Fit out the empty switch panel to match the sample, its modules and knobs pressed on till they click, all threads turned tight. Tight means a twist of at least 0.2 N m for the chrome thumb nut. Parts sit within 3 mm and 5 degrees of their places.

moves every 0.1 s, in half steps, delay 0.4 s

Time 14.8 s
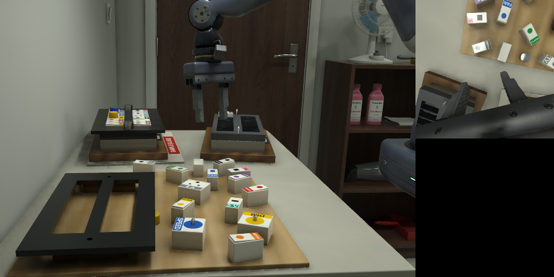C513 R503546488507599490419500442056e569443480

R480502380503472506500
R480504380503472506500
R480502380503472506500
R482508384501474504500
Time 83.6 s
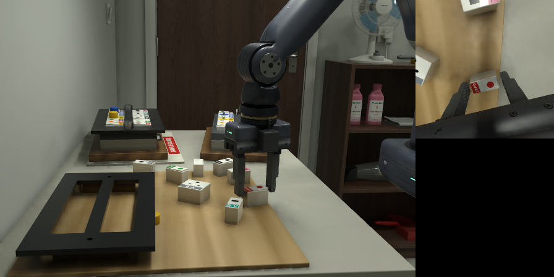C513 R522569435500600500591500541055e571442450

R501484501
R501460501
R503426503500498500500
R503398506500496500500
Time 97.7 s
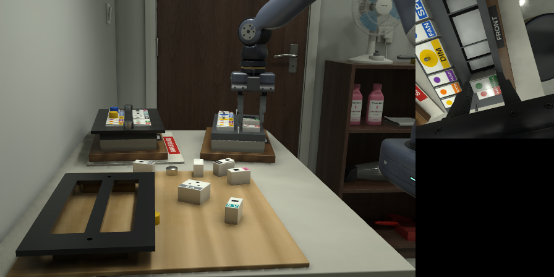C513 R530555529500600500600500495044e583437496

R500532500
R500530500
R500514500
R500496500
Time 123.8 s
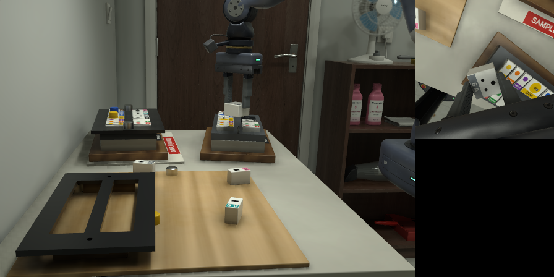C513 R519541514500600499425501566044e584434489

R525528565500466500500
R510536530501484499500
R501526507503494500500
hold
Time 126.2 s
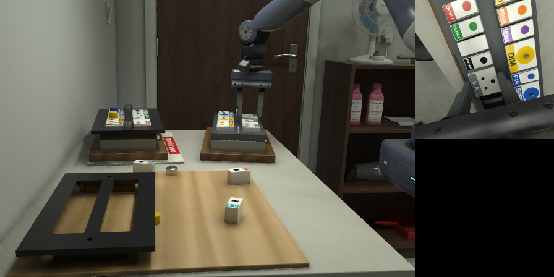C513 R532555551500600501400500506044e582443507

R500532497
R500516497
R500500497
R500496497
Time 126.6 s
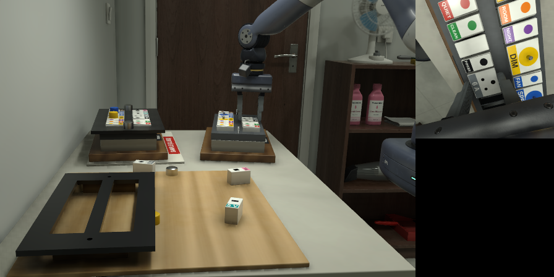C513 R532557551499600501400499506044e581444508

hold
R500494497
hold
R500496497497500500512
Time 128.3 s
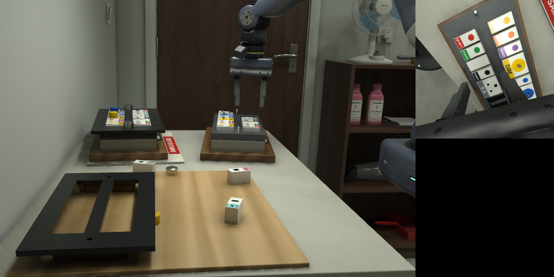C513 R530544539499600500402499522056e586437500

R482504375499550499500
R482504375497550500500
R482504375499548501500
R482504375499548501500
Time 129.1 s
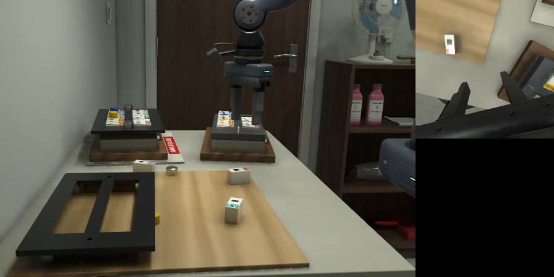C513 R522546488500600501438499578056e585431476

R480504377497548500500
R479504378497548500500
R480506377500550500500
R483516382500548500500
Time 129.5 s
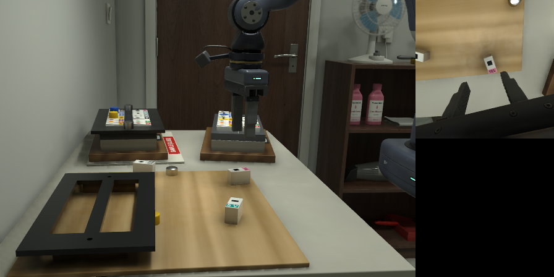C513 R518547457500600501474499597056e582432465

R484528398499540501500
R489540435499526501500
R495544474497512500500
R500528497
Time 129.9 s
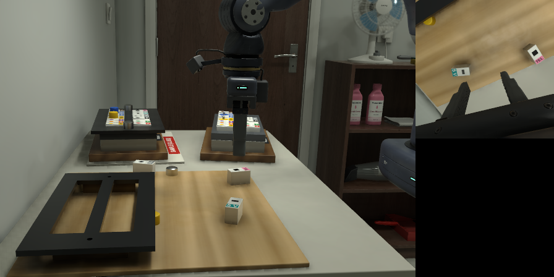C513 R513548430500600501510499599056e578437452

hold
hold
hold
hold
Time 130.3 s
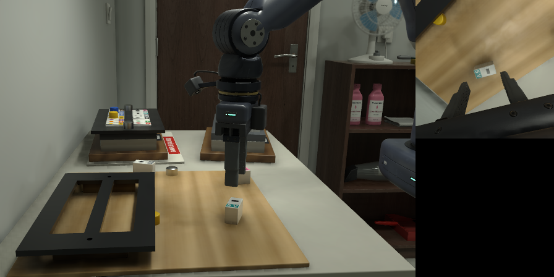C513 R511557418500600500527500596056e572444443

hold
R500498503
hold
R501498504
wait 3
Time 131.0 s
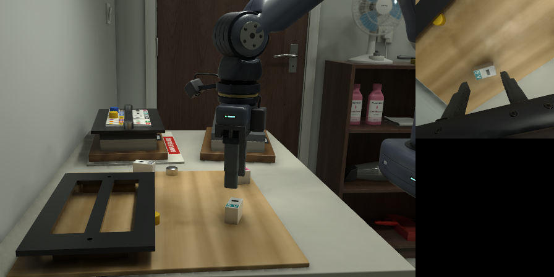C513 R511557418500600500527500596056e572444443

R501514501
R501530501
R501540501
R501540501
R503534503
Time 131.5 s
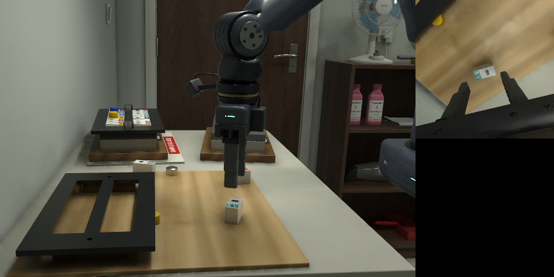C513 R511557418500600500527500596056e572444444

R503526503
R501514501
hold
hold
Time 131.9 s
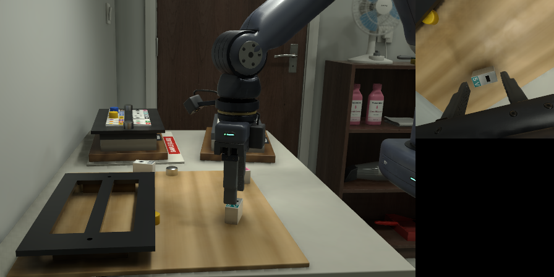C513 R511565418500600500527500596056e568448442

hold
R501498501500502500477
hold
hold
hold
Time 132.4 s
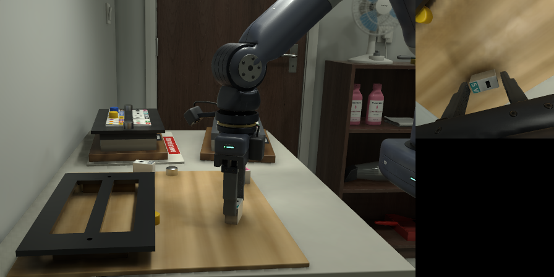C513 R511569418500600500527500596056e567449441

hold
hold
R501484501
R501460501
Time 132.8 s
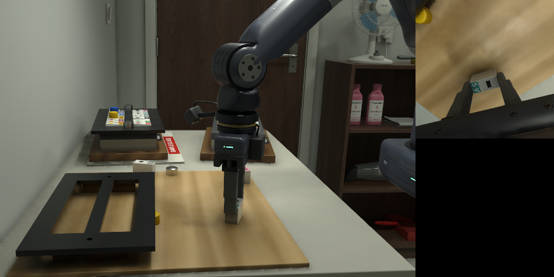C513 R511569418500600500527500596044e567450441

R501430504500498500500
R503404509
R505394528500490500500
R511406560500478500500
R515434589500470500500
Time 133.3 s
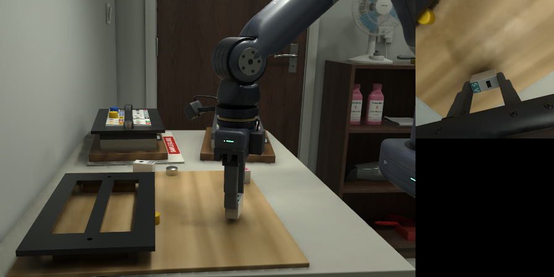C513 R511565418500600500527500596044e568447442

R519468608500462500500
R520492618500458500500
R518500622501456501500
R518500625501456501500
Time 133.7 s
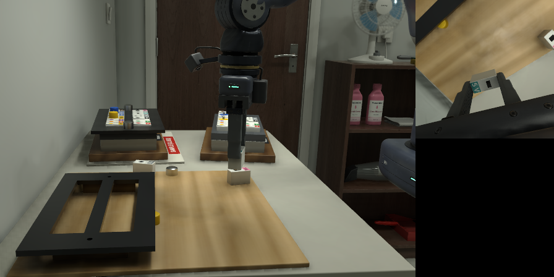C513 R512544425500600500519500598044e578437449

R520502623501456499500
R518502619501456499500
R518502622501456501500
R518500622501456501500
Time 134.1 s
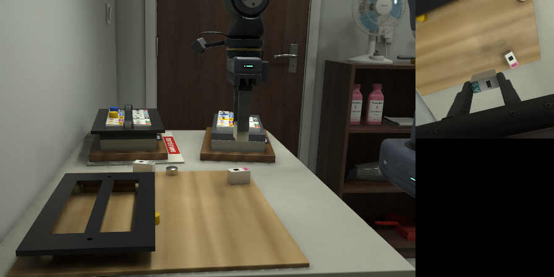C513 R515540446500600499493501600044e584432461

R518500622501456501500
R518500622501456501500
R518502622500456500500
R517502620501456499500
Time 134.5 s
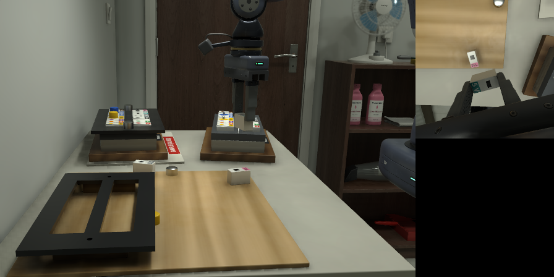C513 R519541472500600499461501592044e587430471

R517502620503456500500
R517500620501456501500
R518500622501456501500
R518502622501456501500
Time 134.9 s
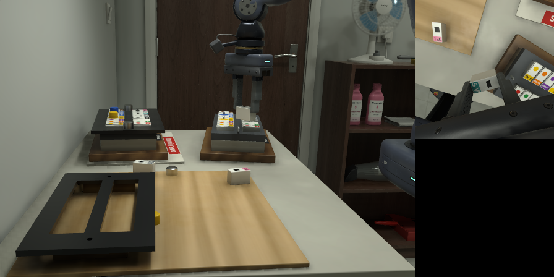C513 R524541502500600499430500571044e588430482

R517500620503456500500
R518504619501456499500
R517510612500458500500
R513522588501468501500
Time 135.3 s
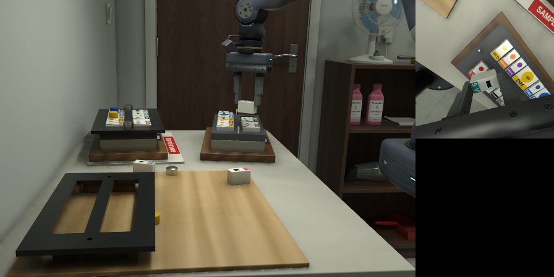C513 R528542529500600499411500545044e587434493

R508534545501482501500
R503532514
R500516503
hold
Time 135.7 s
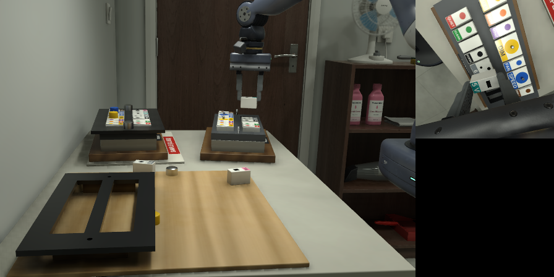C513 R531543555500600499401500514044e585440507

hold
hold
hold
hold
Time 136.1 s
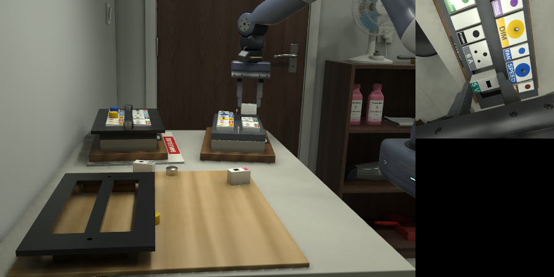C513 R532549561500600500400500506044e583444511

R500498494
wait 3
R501508499
R503516500
R503520500
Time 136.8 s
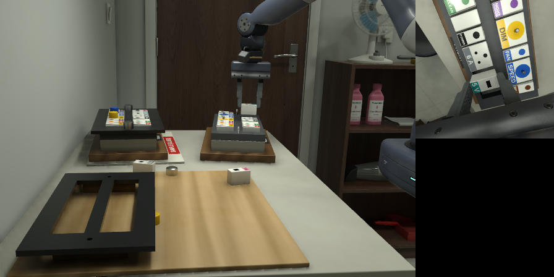C513 R532549561500600500400500506044e583444511

R501520499
R501522499
R501526499
R500530500
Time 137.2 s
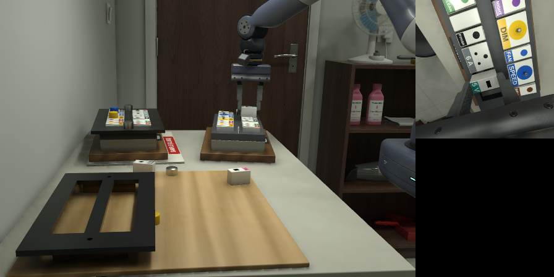C513 R532551561500600500400500506044e583445512

R500532500
R500532500
R500532500
hold
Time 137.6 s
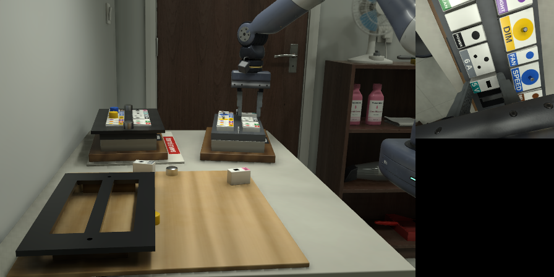C513 R532556561500600500400500506044e581447513

R500530500
R500514500
R500496500
R500494500
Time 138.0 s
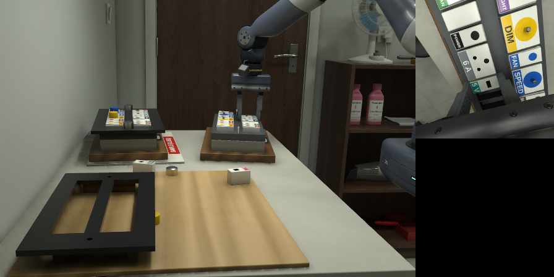C513 R532558560500600500400500506044e580448514

R500492500
hold
hold
R500492500500500500512
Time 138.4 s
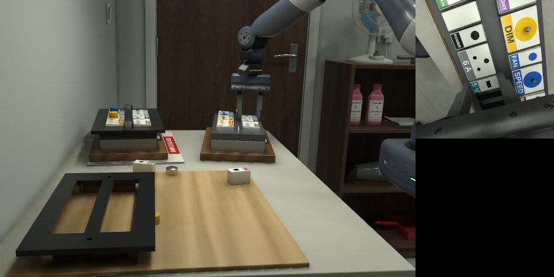C513 R532558560500600500400500506044e581447513

hold
hold
hold
R501486499
R501460499
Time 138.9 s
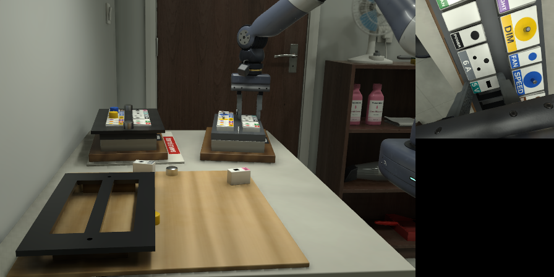C513 R532558560500600499400500506044e581447514

R487442481
R464440449
R442456420
R429482407
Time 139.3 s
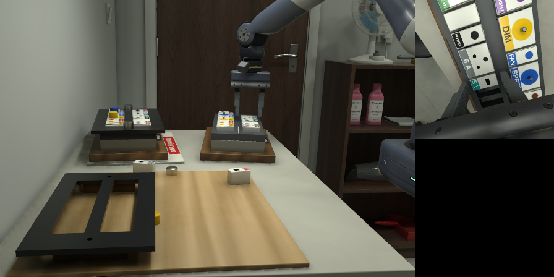C513 R532555561500600500400500506056e581447513

R426502402
R422506397500502500500
R423506399
R423506399
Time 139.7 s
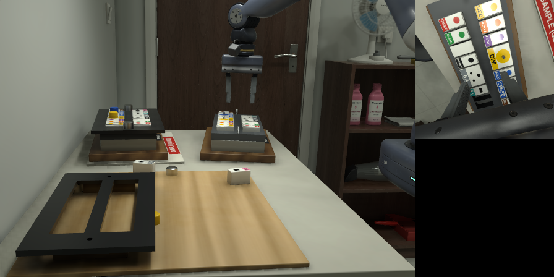C513 R523544548500600500400500506056e582442505

R422504400
R422504400
R423504399
R425504400
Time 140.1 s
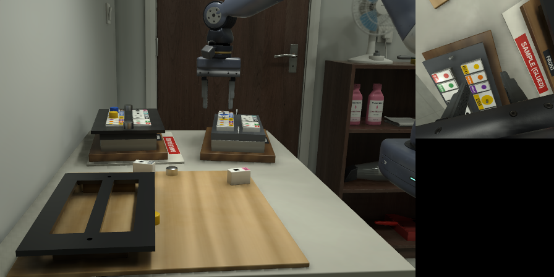C513 R506545526500600500400500507056e573444496

R425504400
R422506400500502500500
R423512402
R429522407
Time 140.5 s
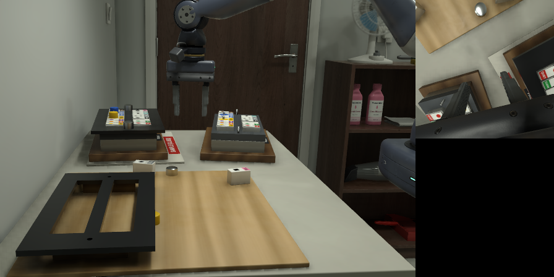C513 R488546504500600500400500507056e563449486

R448532430
R474544464
R492538489
R500518500
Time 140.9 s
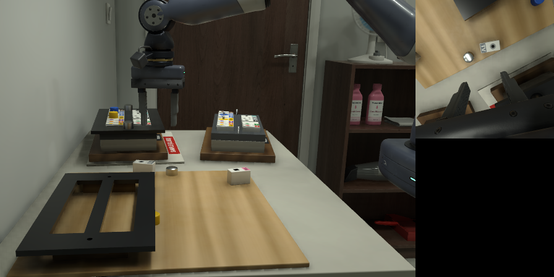C513 R471549482501600501400501508056e553461476

hold
R501498501
hold
R503508500500504500500
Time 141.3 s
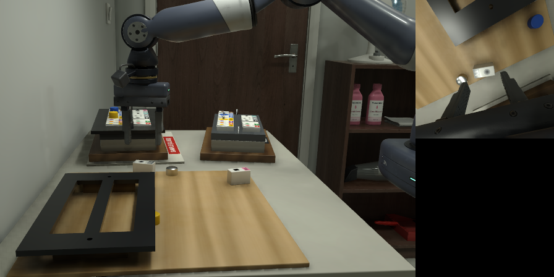C513 R466557475500600500400500508056e546471471

R503522500500512500500
R503534497500516500500
R503540497499514501500
R501538499499510501500
R501532501
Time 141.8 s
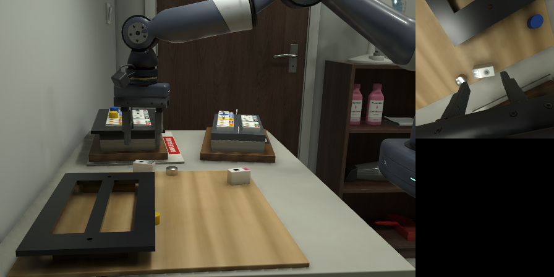C513 R466558475500600500400500509056e546471471

R501520501
hold
hold
hold
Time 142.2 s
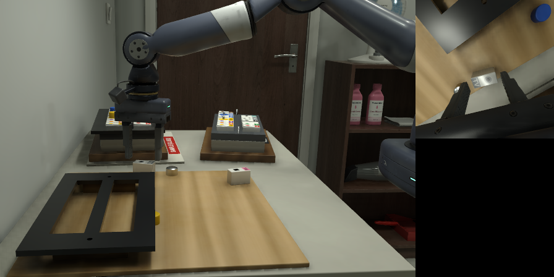C513 R466566474500600500402500519056e545475471

hold
hold
hold
hold
R501498501500500500478
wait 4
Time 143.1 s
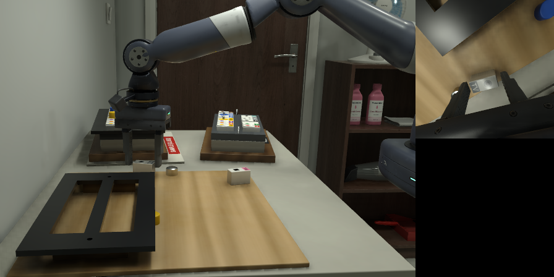C513 R466569475500600500402500519056e544476471

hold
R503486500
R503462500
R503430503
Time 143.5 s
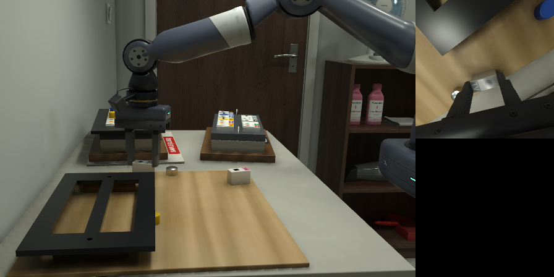C513 R466569475500600500402500519044e544476471

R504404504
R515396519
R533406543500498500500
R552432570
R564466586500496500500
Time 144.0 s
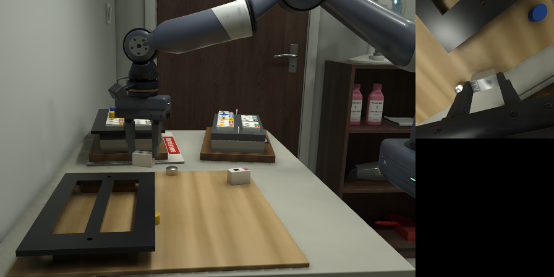C513 R466561475500600500402500519044e546472471

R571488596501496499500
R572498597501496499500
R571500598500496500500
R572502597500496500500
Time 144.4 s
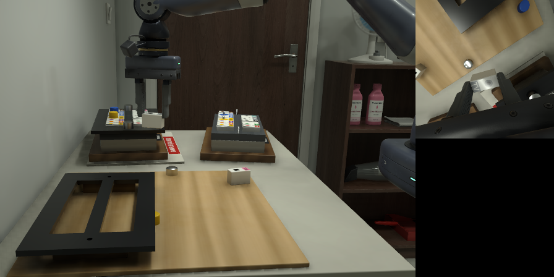C513 R472542483499600500402499519044e554459475

R571502596500496500500
R570500594501496499500
R571500596501496499500
R571500596500496500500
